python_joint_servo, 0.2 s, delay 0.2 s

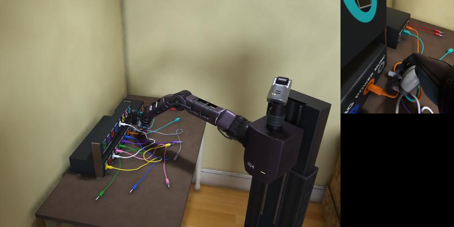R joints -41 106 -44 51 135 -24 112, 189 -791 30, 42 -24 -87, -77 -60 -21, 2, tips 15 28 91, 15 47 92, 6 38 53, -9 36 47, -19 35 43. Torso joints 577. Base. Camera 1089 593 1054, -56 -67 -48, -77 63 1
arm.servo_j([-0.714, 1.854, -0.766, 0.899, 2.352, -0.426, 1.951])
arm.gripper.move(0.002)
arm.move_thumb(0.015, 0.028, 0.091)
arm.move_index(0.015, 0.047, 0.092)
arm.move_middle(0.006, 0.038, 0.053)
arm.move_ring(-0.009, 0.036, 0.047)
arm.move_little(-0.019, 0.035, 0.043)
torso.move(0.577)
base.move(0.000, 0.000, 0.000)

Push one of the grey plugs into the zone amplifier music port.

arm.servo_j([-0.726, 1.865, -0.781, 0.917, 2.356, -0.392, 1.991])
arm.gripper.move(0.000)
arm.move_thumb(0.016, 0.034, 0.088)
arm.move_index(0.016, 0.041, 0.089)
arm.move_little(-0.018, 0.035, 0.043)
